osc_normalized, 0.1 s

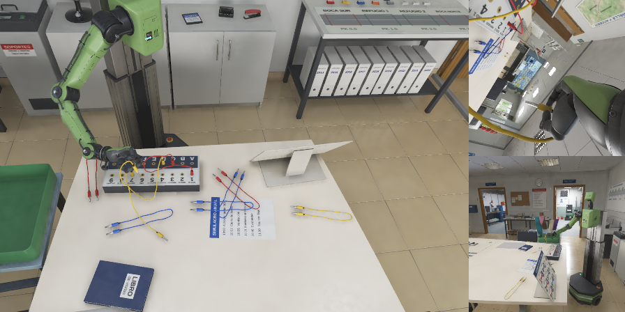R 514 -413 275, 97 -20 12, 18 97 18, 1, tips 18 35 106, 19 57 107, 7 46 63, -10 43 56. Base. Camera 1279 -783 1358, -39 50 -77, 72 68 8

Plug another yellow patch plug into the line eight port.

[-0.117, 0.018, -0.098, -0.040, 0.105, 0.032, 1.00, 0.000, 0.000, 0.000, 0.000, 0.000, 0.000, 0.000, 0.000, 0.000, 0.000, 0.000, 0.000, 0.000, 0.000, 0.000]
